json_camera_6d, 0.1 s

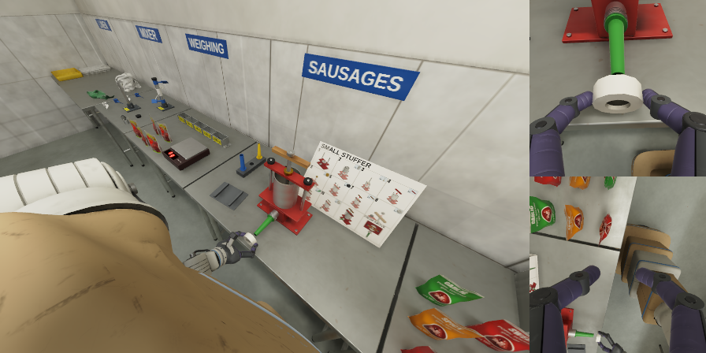R 411 274 183, 0 71 70, -52 60 -61, 38, tips 0 -27 146, 0 27 147. L -63 250 693, 54 -4 84, 75 47 -46, 48, tips 0 32 146, 0 -32 146. Base. Head 40 45. Camera 731, 0 -71 -71
{"right": {"position": [0.411, 0.274, 0.183], "rotation": [0.854, 0.368, -0.369, -0.521, 0.599, -0.608], "gripper": 0.038, "thumb": [0.000, -0.027, 0.146], "index": [0.000, 0.027, 0.147]}, "left": {"position": [-0.063, 0.250, 0.693], "rotation": [0.378, -0.882, -0.280, 0.752, 0.469, -0.463], "gripper": 0.048, "thumb": [0.000, 0.032, 0.146], "index": [0.000, -0.032, 0.146]}, "base": [0.000, 0.000, 0.000], "head": [0.706, 0.787]}

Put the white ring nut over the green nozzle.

{"right": {"position": [0.412, 0.274, 0.183], "rotation": [0.854, 0.368, -0.369, -0.521, 0.599, -0.609], "gripper": 0.038, "thumb": [0.000, -0.027, 0.146], "index": [0.000, 0.027, 0.147]}, "left": {"position": [-0.060, 0.248, 0.695], "rotation": [0.375, -0.885, -0.277, 0.752, 0.465, -0.467], "gripper": 0.033, "thumb": [0.000, 0.018, 0.143], "index": [0.000, -0.011, 0.141]}, "base": [0.000, 0.000, 0.000], "head": [0.706, 0.788]}
